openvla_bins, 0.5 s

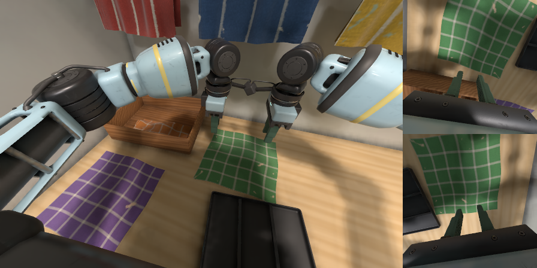R 206 1 444, 0 71 70, 23 -69 69, 33. L 46 -29 478, 0 72 70, -23 68 -70, 32. Base. Head 12 45. Camera 442, 0 -71 -71

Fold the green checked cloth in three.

128 128 128 128 128 128 77 128 128 128 128 128 128 75 130 125 124 128 128
